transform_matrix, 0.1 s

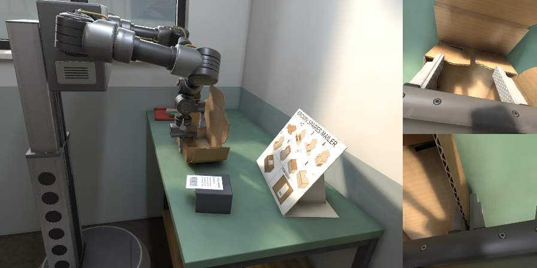R 420 -59 868, 1 0 -100, -100 -2 -1, 3. L 485 78 932, -1 0 -100, 100 2 -1, 80. Base. Camera 203 -1137 1407, 25 89 -38, 97 -24 6
right matrix: 0.016 -1.000 0.008 0.420 -1.000 -0.016 0.001 -0.059 -0.001 -0.008 -1.000 0.868; gripper: 0.003
left matrix: -0.015 1.000 -0.014 0.485 1.000 0.015 0.001 0.078 0.001 -0.014 -1.000 0.932; gripper: 0.080
base: 0.000 0.000 0.000

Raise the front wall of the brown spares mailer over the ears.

right matrix: 0.007 -1.000 0.005 0.419 -1.000 -0.007 0.001 -0.059 -0.001 -0.005 -1.000 0.859; gripper: 0.018
left matrix: -0.020 1.000 -0.008 0.488 1.000 0.020 0.000 0.076 0.000 -0.008 -1.000 0.923
